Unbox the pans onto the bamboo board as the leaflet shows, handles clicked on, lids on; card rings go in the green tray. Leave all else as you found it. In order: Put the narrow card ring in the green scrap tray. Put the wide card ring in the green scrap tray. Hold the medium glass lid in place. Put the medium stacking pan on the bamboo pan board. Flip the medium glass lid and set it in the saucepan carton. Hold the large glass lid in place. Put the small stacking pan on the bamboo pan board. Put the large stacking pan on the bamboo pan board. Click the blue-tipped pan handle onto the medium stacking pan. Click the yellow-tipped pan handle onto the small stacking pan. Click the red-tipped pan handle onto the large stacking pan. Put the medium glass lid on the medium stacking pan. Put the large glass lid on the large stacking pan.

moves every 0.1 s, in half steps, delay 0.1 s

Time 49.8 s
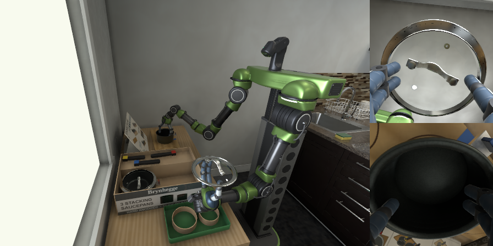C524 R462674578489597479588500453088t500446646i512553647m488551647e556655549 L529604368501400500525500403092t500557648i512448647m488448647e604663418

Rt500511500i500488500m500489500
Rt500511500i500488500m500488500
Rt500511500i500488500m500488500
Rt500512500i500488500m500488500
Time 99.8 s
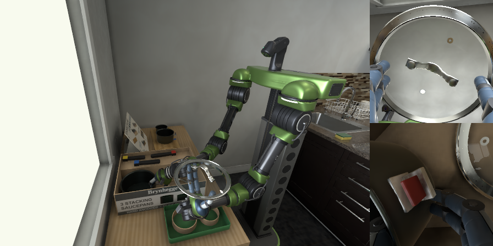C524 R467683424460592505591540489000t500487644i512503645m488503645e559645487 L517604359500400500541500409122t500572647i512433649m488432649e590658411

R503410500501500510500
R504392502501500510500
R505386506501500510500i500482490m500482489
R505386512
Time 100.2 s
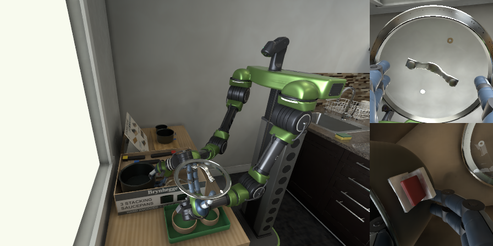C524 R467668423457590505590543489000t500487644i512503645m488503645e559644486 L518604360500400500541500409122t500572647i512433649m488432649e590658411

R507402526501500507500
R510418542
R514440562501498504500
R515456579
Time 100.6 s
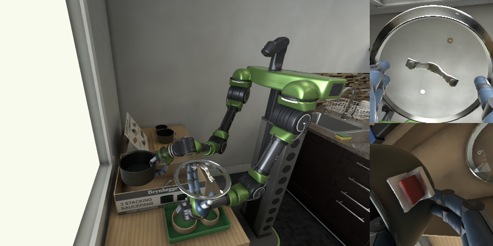C524 R468651428456590505589544489000t500487644i512503645m488504645e558643485 L518604359500400500541500409122t500572647i512433649m488432649e590658411

R518472595
R523486607500498506500
R526492613
R525494615
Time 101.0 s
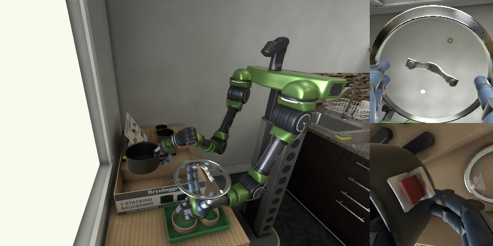C524 R471648445456590504589544491000t500487644i512503645m488504645e561649494 L517604360500400500541500409122t500572647i512433649m488432649e590658411

R525494615
R525496615501498504500
R524496614
R524496614
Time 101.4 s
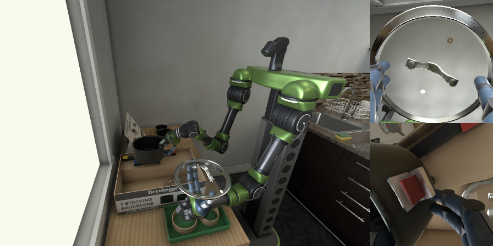C524 R475648469456590504589544492000t500487644i512503645m488504645e568658509 L518604360500400500541500409122t500572647i512433649m488432649e590658411

R524496614
R525498615501498504500
R524498617
R525498615
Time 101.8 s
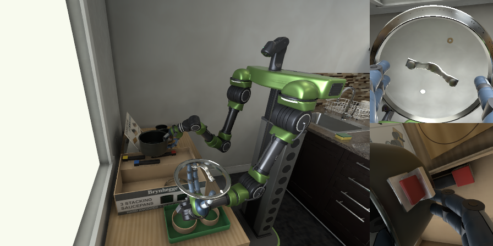C524 R478648487456590503590544493000t500487644i512504645m488504645e574661518 L518604360500400500541500409122t500572647i512433649m488432649e590658411

R524498614
R524498611501498507500
R526504607
R529512599
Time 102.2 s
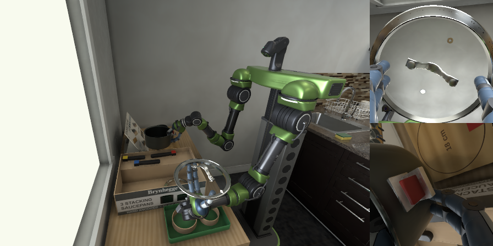C524 R483649510456590503589545494000t500487644i512503645m488504645e585664529 L517604360500400500541500409122t500572647i512433649m488432649e590658411

R533526585501500504500
R539538570
R544552552
R550564536
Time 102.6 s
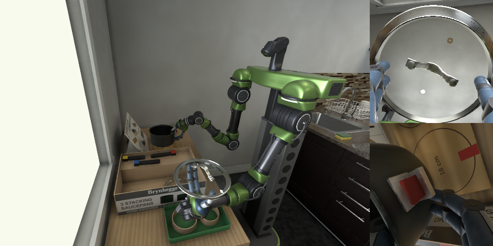C524 R488655523456590503589544494000t500487644i512504645m488504645e595665532 L517604360500400500541500409122t500572647i512433649m488432649e590658411

R549572524
R546576516
R537570513
R530562511501498504500
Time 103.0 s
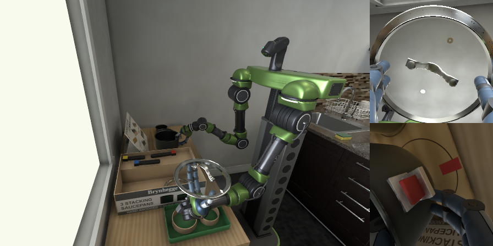C524 R496670527456590503589544494000t500487644i512504645m488504645e613663534 L518604360500400500541500409122t500572647i512433649m488432649e590658411

R522546507
R514534504
R507518502501500507500
hold
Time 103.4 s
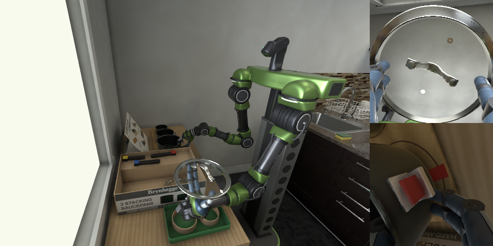C524 R499679528456590503590544495000t500487644i512504645m488504645e622661535 L517604360500400500541500409122t500572647i512433649m488432649e589658411

R503496500499500508500
hold
hold
Rt500523488i500481489
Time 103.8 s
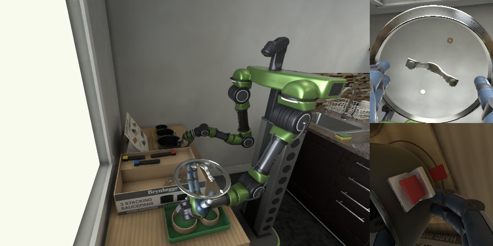C524 R499680528455589503589545495000t500488644i512504645m488504645e623660535 L517604360500400500541500409122t500572647i512433649m488432649e589658411

hold
hold
R503494500
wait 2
R504496502
R507498505
R507502508
R507504508
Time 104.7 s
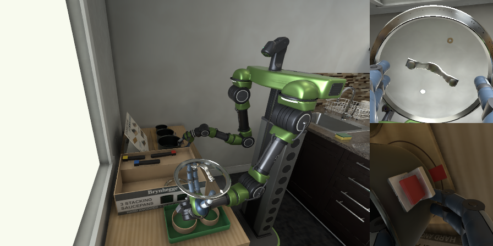C524 R499680529455589503589545495000t500488644i512504645m488504645e624660535 L517604360500400500541500409122t500572647i512433649m488432649e590658411

R504506505
R504508502
R503508500501500507500
R503506500
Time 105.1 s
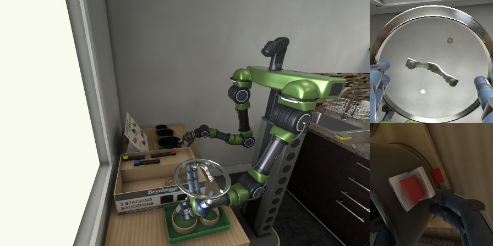C524 R500683529455589503589545495000t500488644i512504645m488504645e625660535 L517604360500400500541500409122t500572647i512433649m488432649e590658411

R503506500
R503510500
R503494500
hold
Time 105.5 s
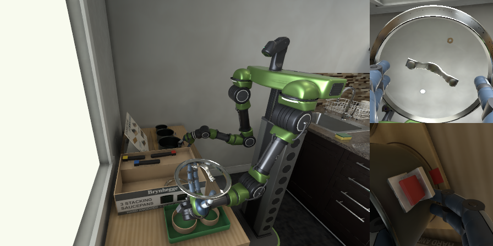C524 R500683529453588503588547495000t500487644i512503645m488503645e626660535 L518604360500400500541500409122t500572647i512433649m488432649e589657411

hold
R501494502
hold
hold
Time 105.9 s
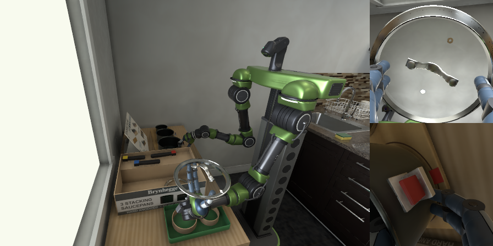C524 R500683529454589503589546495000t500488644i512504645m488504645e626660535 L517604360500400500541500409122t500572647i512433649m488432649e589658411

R501500502500500500500t500517491i500485492m500486493
Rt500506498i500495498m500495498
Rt500499500i500501500m500501500
Rt500498500i500502500m500502500
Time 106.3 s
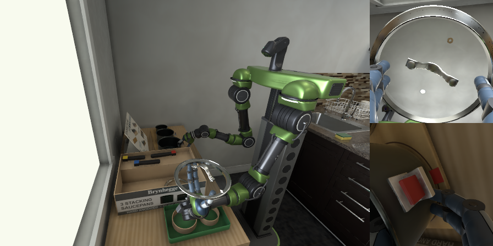C524 R500683529455589503589545495000t500487644i512504645m488504645e624660535 L518604360500400500541500409122t500572647i512433649m488432649e589658411

Rt500497500i500503500m500503500
Rt500497500i500504500m500504500
Rt500487501i500518501m500518501
Rt500481500i500520501m500520501
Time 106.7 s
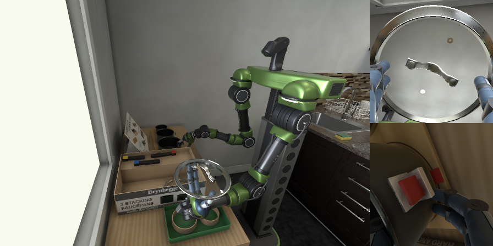C524 R500683529454589503589546495009t500482644i512508645m488508645e625660535 L518604360500400500541500409122t500572647i512433649m488432649e589658411

Rt500481500m500516501
R501498502t500494501i500509501
Rt500504501
R504494502499500498500m500502500
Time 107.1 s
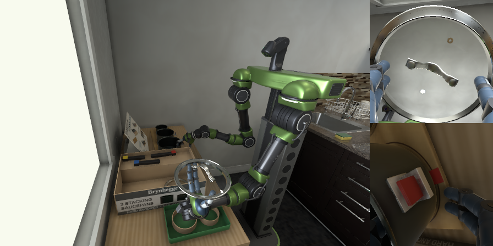C524 R500683529454589503589546495044t500465645i512527646m488526646e625660535 L518604360500400500541500409122t500572647i512433649m488432649e589658411

R506488500
R508478501499500496500t500502500
R513468500500500494500
R516454500499500493500
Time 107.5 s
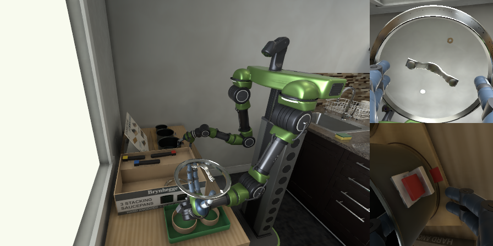C524 R501681529456590503589544495040t500470646i512528647m488528646e625660535 L518604360500400500541500409122t500572647i512433649m488432649e589658411

R514440501499500493500
R508422501501502492500
R504410499503504492500
R500418500503506492500
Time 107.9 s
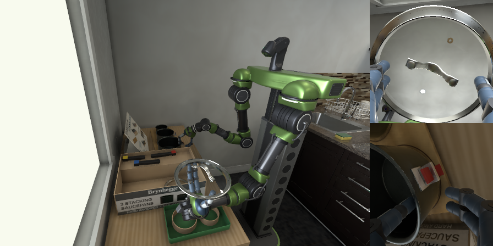C524 R503669529460592503591540494040t500471646i512528647m488528646e621661535 L518604360500400500541500409122t500572647i512433649m488432649e589658411

R497438500503506492500
R498464501503504495500
hold
hold
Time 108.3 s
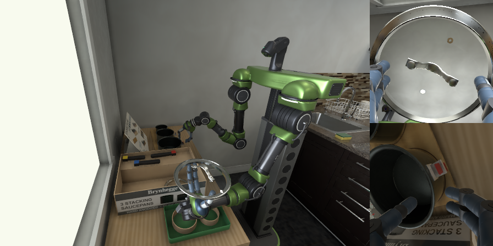C524 R502659529464593506593537492040t500471646i512528647m488528646e609664534 L517604360500400500541500409122t500572647i512433649m488432649e589658411

R503498500
hold
R499498498
R489492491499504498500
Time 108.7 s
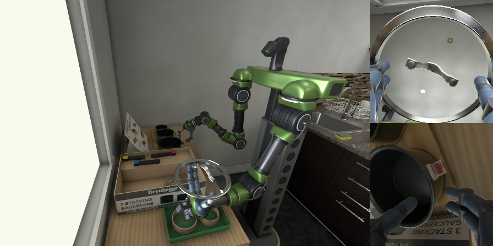C524 R502659529464593507593536492040t500471646i512528647m488528646e608664534 L518604360500400500541500409122t500572647i512433649m488432649e589658411

R476482476497506500500
R455466454494512500500
R435454434493516498500
R420446419492522497500
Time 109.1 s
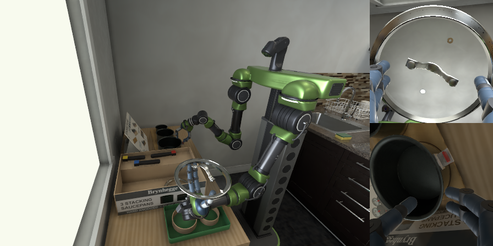C524 R497655523465593507592536487040t500471646i512528647m488528646e600665533 L518604360500400500541500409122t500572647i512433649m488432649e589658411

R413444411489526496500
R409446407486532496500
R406452406485536495500
R405464408481544493500
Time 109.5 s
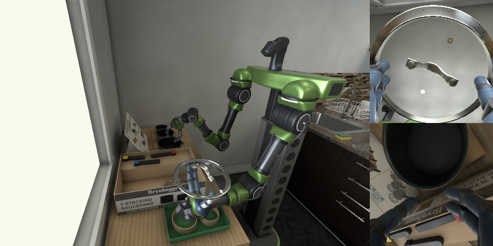C524 R480646506469595506589532468040t500471646i512528647m488528646e572662523 L517604360500400500541500409122t500572647i512433649m488432649e589658411

R402480408478552493500
R403500409475560492500
R403516409472564492500
R408526408472564492500
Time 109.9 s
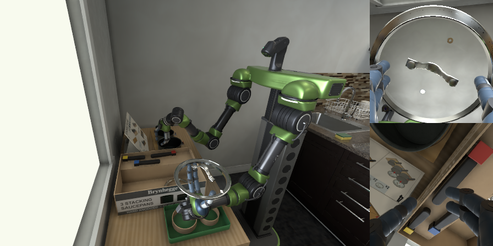C524 R462643489475597502574520436040t500471646i512528647m488528646e550650509 L518604360500400500541500409122t500572647i512433649m488432649e590658411

R409528407474562494500
R415524407479554494500
R423518411480544496500
R442510429486532496500
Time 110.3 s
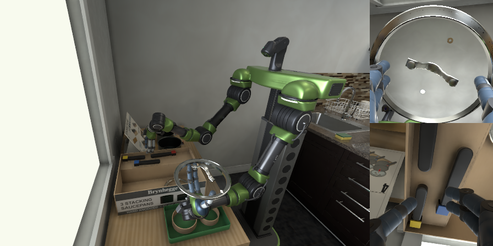C524 R445648471480598496546506411040t500471646i512528647m488528646e534634498 L518604360500400500541500409122t500572647i512433649m488432649e590658411

R460504450490520498500
R479500473494510500500
hold
hold
